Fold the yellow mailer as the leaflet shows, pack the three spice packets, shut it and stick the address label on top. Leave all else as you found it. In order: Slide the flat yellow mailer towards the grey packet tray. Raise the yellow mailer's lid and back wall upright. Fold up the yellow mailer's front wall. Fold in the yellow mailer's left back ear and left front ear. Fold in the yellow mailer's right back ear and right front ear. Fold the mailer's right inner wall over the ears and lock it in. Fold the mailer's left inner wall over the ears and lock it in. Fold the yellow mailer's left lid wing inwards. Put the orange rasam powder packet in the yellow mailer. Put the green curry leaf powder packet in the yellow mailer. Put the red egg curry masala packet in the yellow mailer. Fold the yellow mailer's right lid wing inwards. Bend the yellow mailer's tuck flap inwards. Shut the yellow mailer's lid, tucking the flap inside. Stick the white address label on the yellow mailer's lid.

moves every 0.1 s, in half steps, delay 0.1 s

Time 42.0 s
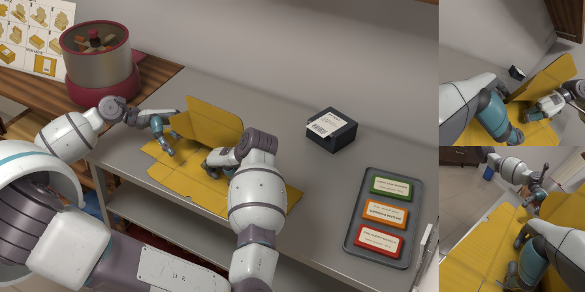C542 R499774514507599513420498560018t523531629i526585631m509554591e509736385 L469756538560539430424501435057t521494654i522388655m508446593e323765502

L503510499i499513500
hold
hold
Li499513501
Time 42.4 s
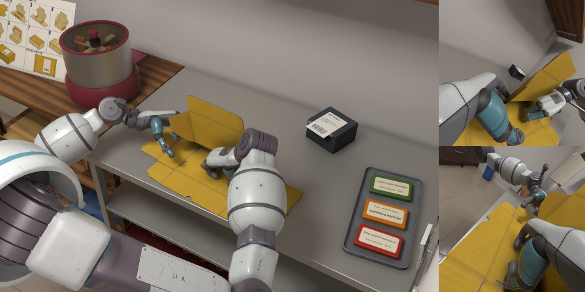C542 R499774514507599513420498560018t523531629i526585631m509554591e509736385 L469756538560539430424501436057t521494654i521389654m508446593e323765502

L501514498
L499522494
L499524494
L501520496i500514500
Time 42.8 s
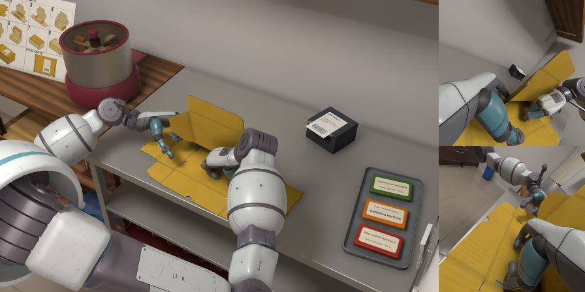C542 R499774514507599513420497560018t522531629i526585631m509554591e509736385 L468757538560539430424502435057t521494654i521388655m508446593e322766501

hold
Li500515500
L504508501
L507492507i499516500
L515478517
